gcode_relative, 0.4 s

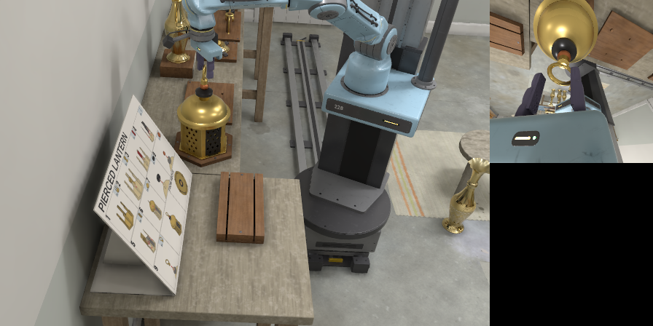R 559 -375 274, 0 0 -100, -53 -85 0, 42. Base. Camera 1686 245 986, -71 -30 -63, -43 90 6

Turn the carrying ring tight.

G91 G1 X2.3 Y10.6 Z-0.5 A0.1 B-0.1 C-0.6 S42.4
